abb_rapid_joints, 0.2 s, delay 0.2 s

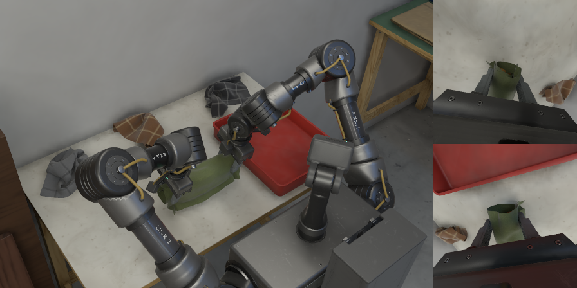R joints 138 13 -105 120 -68 23 109, 445 -82 84, 27 0 -96, -96 2 -27, 54. L joints 140 20 -108 125 -66 22 104, 446 129 84, 28 -1 -96, 96 -1 28, 47. Torso joints 455. Base. Camera -388 659 1212, 56 -46 -69, -61 -79 3
T_ROB_R: MoveAbsJ [137.8,12.8,-104.9,120.2,-67.7,23.3,109.1], vmax, fine, tool0;
T_ROB_R: g_MoveTo 54.4;
T_ROB_L: MoveAbsJ [139.8,19.8,-108.4,124.9,-66.1,22.4,104.0], vmax, fine, tool0;
T_ROB_L: g_MoveTo 47.5;
Set_torso [455.0];
Set_base [0.0,0.0,0.0];

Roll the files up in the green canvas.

T_ROB_R: MoveAbsJ [137.9,13.0,-104.8,120.6,-67.6,23.1,109.3], vmax, fine, tool0;
T_ROB_R: g_MoveTo 52.3;
T_ROB_L: MoveAbsJ [139.9,19.8,-108.3,124.8,-66.1,22.4,104.2], vmax, fine, tool0;
T_ROB_L: g_MoveTo 45.3;
Set_base [-0.2,0.0,0.0];
